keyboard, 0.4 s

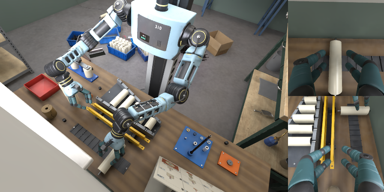R -266 665 427, 48 82 -32, -55 0 -84, 26, tips 19 -21 131, 19 21 131, -19 21 131, -19 -21 131. L -112 712 180, -30 85 -44, -83 -1 55, 49, tips 19 32 131, 19 -33 131, -19 -33 131, -19 33 131. Base. Camera 1555, 6 80 60, 100 -7 0

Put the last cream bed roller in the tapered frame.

L> f9 e1
